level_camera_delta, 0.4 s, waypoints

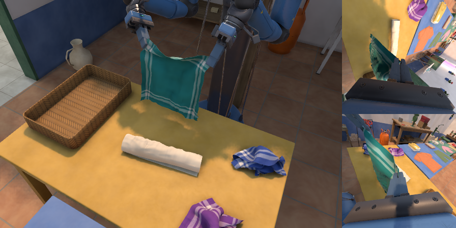R -84 505 833, 28 42 -86, -76 -45 -47, 2. L 143 497 710, -46 72 -51, -30 -67 -68, 5. Base. Camera 810, 1 72 69, 100 -2 0

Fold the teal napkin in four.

R511508507495498471498 L514505506496498497495 B500500500
